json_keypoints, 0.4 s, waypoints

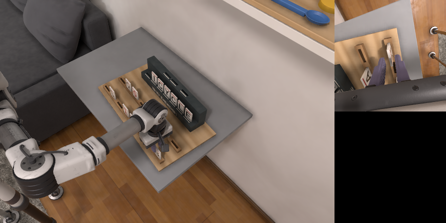R 651 -301 100, 0 0 -100, -100 -5 0, 21. Base. Camera 422 -733 987, 32 50 -81, 84 -54 0
{"arm": {"points": [650.7, -300.9, 220.0, 671.3, -299.8, 100.0, 630.6, -301.8, 99.9]}, "base": [0.0, 0.0, 0.000]}

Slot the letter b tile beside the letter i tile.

{"arm": {"points": [652.7, -299.9, 199.1, 672.4, -299.1, 79.0, 631.6, -300.7, 79.3]}, "base": [0.1, -0.1, 0.000]}
